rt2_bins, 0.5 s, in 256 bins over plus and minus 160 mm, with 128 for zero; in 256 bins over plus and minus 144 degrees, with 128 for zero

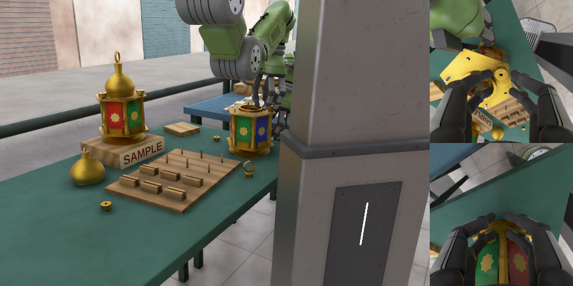R 392 -18 42, -13 35 -93, -93 -36 0, 17, tips 19 -17 147, 18 17 147, -18 16 147, -18 -16 147. L 313 32 167, -2 11 -99, -98 -18 0, 30, tips 19 23 147, 18 -23 146, -18 -23 147, -18 22 147. Base. Camera -697 400 422, 92 -19 -34, -20 -98 0

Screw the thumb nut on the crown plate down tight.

0 128 128 128 128 128 128 220 128 128 128 128 128 128 128 128 128 128 128 128 129 129 126 128 128 125 247 128 115 123 128 144 122 128 144 122 128 112 122 128 128 128
